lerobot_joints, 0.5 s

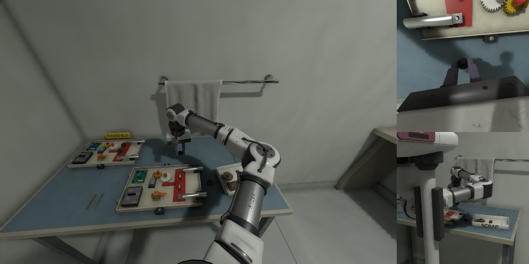R joints 41 94 -82 95 95 -98 -135, 771 58 51, 0 -1 -100, -17 99 -1, 23. Torso joints 481. Base. Camera 258 -5 519, 83 -5 -56, -6 -100 0
{"j1.pos": 41.0, "j2.pos": 94.4, "j3.pos": -81.8, "j4.pos": 94.5, "j5.pos": 94.8, "j6.pos": -98.1, "j7.pos": -135.5, "grip.pos": 21, "t1.pos": 481.1, "forward.pos": 0.0, "left.pos": 0.0, "turn_left.pos": 0.0}

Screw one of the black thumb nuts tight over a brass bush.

{"j1.pos": 51.0, "j2.pos": 95.8, "j3.pos": -78.1, "j4.pos": 116.6, "j5.pos": 100.7, "j6.pos": -98.5, "j7.pos": -145.0, "grip.pos": 11, "t1.pos": 480.6, "forward.pos": -0.1, "left.pos": 0.1, "turn_left.pos": 0.0}
